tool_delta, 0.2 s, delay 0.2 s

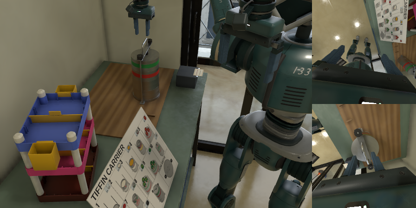R -68 539 1285, 0 100 1, -95 0 33, 42. L 199 329 583, 0 100 0, -67 0 74, 110. Base. Camera 916, 0 60 80, 100 1 0

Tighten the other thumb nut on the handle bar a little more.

R436505513500500424500 L500500500 B500500500
